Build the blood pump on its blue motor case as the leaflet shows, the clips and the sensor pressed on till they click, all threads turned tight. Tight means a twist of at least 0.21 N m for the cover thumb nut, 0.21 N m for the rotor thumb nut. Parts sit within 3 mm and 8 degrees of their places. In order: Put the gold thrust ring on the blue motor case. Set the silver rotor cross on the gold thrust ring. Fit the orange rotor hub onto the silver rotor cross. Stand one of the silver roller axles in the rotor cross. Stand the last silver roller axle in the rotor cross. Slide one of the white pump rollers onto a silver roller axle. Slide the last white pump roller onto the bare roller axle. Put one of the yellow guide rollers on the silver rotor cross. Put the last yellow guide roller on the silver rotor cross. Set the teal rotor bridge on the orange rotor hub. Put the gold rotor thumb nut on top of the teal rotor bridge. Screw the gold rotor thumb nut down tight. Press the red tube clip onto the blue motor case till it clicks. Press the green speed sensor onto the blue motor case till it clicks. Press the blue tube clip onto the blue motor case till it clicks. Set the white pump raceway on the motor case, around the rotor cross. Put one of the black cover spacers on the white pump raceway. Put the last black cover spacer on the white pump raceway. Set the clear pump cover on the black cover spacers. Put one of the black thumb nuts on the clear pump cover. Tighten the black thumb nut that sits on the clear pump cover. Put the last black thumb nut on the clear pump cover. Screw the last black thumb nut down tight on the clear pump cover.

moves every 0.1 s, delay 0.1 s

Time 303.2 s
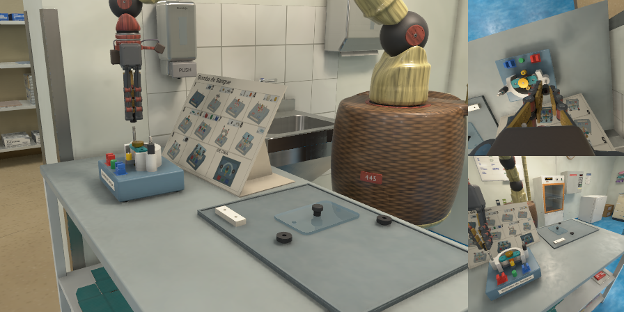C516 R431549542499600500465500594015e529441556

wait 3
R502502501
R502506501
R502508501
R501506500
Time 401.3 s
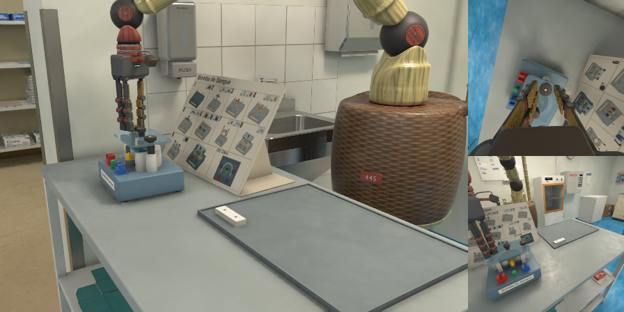C516 R431556542499600500556500583037e528444556

R502498500500441500500
R502498500500441500500
R502498500500441500500
R502498500501441500500
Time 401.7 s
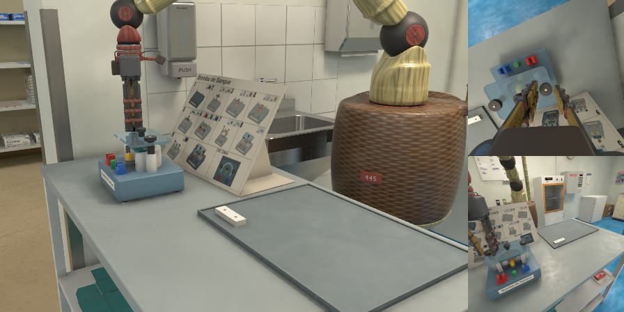C516 R431556542499600500467499594037e528444556

R501498500501441500500
R501498500500441500500
R501498500500441500500
R502498501500441500500
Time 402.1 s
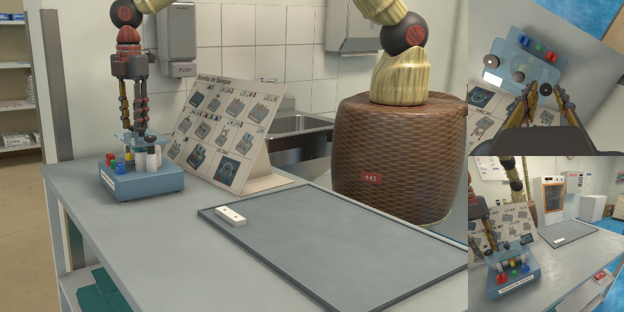C516 R431556542499600500408499539037e527444556

R502498500501441500500
R502498500500441500500
R502498500500440500500
R502498501500441500500
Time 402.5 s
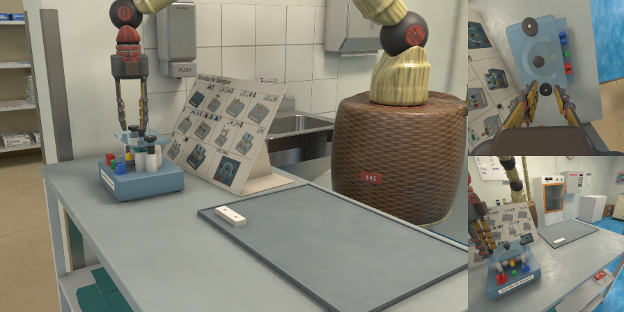C516 R431556542500600500409500458037e527444556

R502498500500441500500
R502498500500441500500
R502498500500444500500
R502497500500464500500
